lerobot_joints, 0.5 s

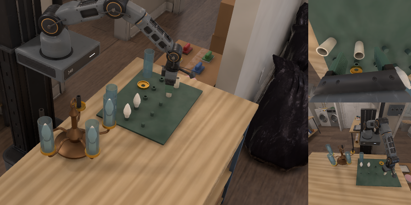R joints -20 60 72 0 48 0, 591 196 76, 1 0 -100, 34 -94 0, 72. Torso joints 588. Base. Camera 1191 -1239 1259, -33 69 -64, 87 49 9
{"j1.pos": -20.3, "j2.pos": 59.7, "j3.pos": 71.6, "j4.pos": 0.0, "j5.pos": 48.4, "j6.pos": 0.2, "grip.pos": 77, "t1.pos": 587.6, "forward.pos": 0.0, "left.pos": 0.0, "turn_left.pos": 0.0}

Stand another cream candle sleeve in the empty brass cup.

{"j1.pos": -20.3, "j2.pos": 62.5, "j3.pos": 70.6, "j4.pos": -0.1, "j5.pos": 46.5, "j6.pos": 0.2, "grip.pos": 23, "t1.pos": 587.6, "forward.pos": 0.0, "left.pos": 0.0, "turn_left.pos": 0.0}
